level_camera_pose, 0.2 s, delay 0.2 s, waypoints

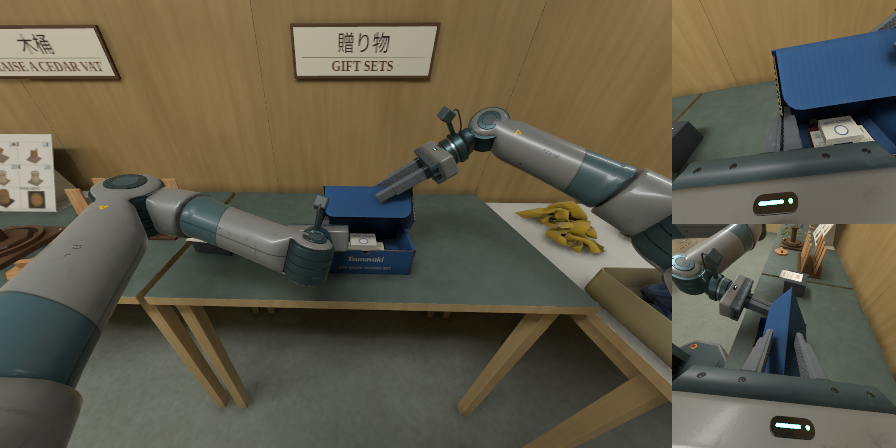R 112 244 517, -82 57 2, 2 0 100, 41. L -33 333 518, 4 33 94, 100 1 -5, 2. Base. Head 6 33. Camera 1293, 0 55 84, 100 0 0
R528561379418557502502500600041 L492583379504533594600501495002 B500500500 E500500

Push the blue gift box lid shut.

R528562379418557502502500600040 L492583380504533594600501495024 B500499500 E499500
